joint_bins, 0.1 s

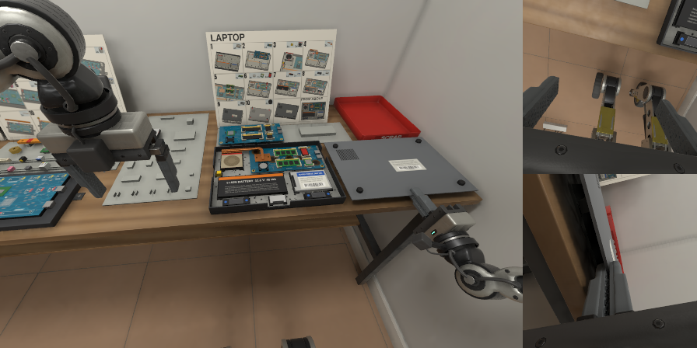R joints 35 82 -98 103 -79 -65 67, 415 -434 23, 100 -1 1, -1 0 100, 2. L joints 97 50 -83 121 -80 98 -109, 363 175 182, 0 0 -100, 0 -100 0, 110. Torso joints 367. Base. Head -6 46. Camera 120 -8 441, 69 -7 -72, -10 -100 0

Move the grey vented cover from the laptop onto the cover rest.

129 130 128 129 127 131 130 29 128 128 128 128 128 128 128 255 128 128 128 128 128 128
